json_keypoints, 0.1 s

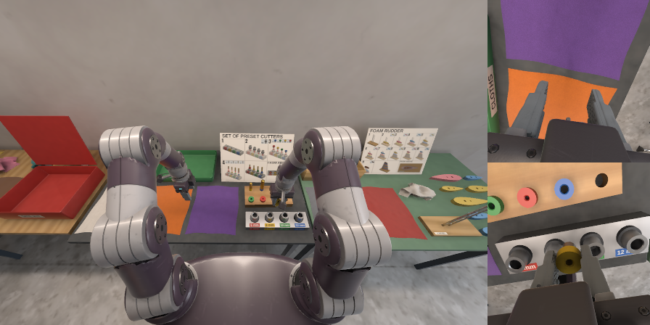R 394 -161 148, 1 -1 -100, 0 -100 1, 31. L 431 258 168, 0 -1 -100, -100 1 0, 52. Base. Head 0 48. Camera 21 0 838, 67 0 -74, 0 -100 0
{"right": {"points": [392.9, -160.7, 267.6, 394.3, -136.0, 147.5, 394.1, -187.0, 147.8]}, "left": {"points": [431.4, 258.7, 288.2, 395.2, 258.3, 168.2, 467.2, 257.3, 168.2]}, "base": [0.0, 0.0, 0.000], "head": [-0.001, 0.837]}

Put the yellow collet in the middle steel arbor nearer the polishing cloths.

{"right": {"points": [374.3, -142.9, 267.9, 375.3, -133.2, 147.9, 375.2, -153.2, 148.0]}, "left": {"points": [431.4, 259.0, 288.3, 395.2, 258.5, 168.3, 467.2, 257.7, 168.3]}}
